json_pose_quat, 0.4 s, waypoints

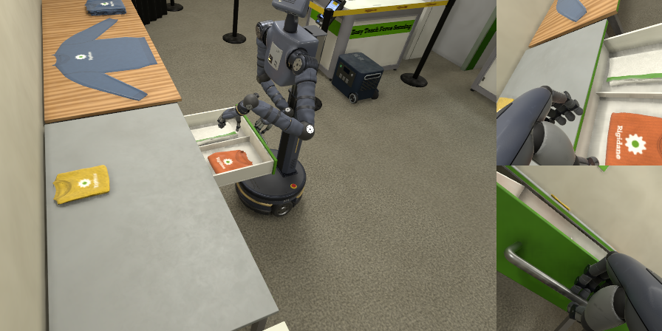R 186 57 720, 54 -1 -84, 84 -1 54, 9, tips 15 36 123, 21 59 125, 4 60 125, -13 61 121, -28 62 110. L 469 247 977, 0 0 -100, -64 77 0, 62, tips 15 -9 125, 21 -86 126, 4 -85 125, -13 -85 122, -27 -88 109. Base. Camera 1016 1497 2026, -34 -63 -69, -91 40 8
{"right": {"position": [0.186, 0.057, 0.720], "rotation": [0.202, 0.683, 0.673, 0.199], "gripper": 0.009, "thumb": [0.015, 0.036, 0.123], "index": [0.021, 0.059, 0.125], "middle": [0.004, 0.060, 0.125], "ring": [-0.013, 0.061, 0.121], "little": [-0.028, 0.062, 0.110]}, "left": {"position": [0.469, 0.247, 0.977], "rotation": [0.001, -0.339, 0.941, 0.001], "gripper": 0.062, "thumb": [0.015, -0.009, 0.125], "index": [0.021, -0.086, 0.126], "middle": [0.004, -0.085, 0.125], "ring": [-0.013, -0.085, 0.122], "little": [-0.027, -0.088, 0.109]}, "base": [0.000, 0.000, 0.000]}

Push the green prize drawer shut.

{"right": {"rotation": [0.201, 0.680, 0.676, 0.201], "gripper": 0.000, "thumb": [0.019, 0.065, 0.110], "index": [0.020, 0.044, 0.119], "middle": [0.004, 0.051, 0.121], "ring": [-0.012, 0.052, 0.119], "little": [-0.028, 0.057, 0.110]}, "left": {"rotation": [0.002, -0.339, 0.941, 0.000], "thumb": [0.015, -0.008, 0.125], "index": [0.021, -0.085, 0.126]}, "base": [0.001, 0.000, 0.000]}
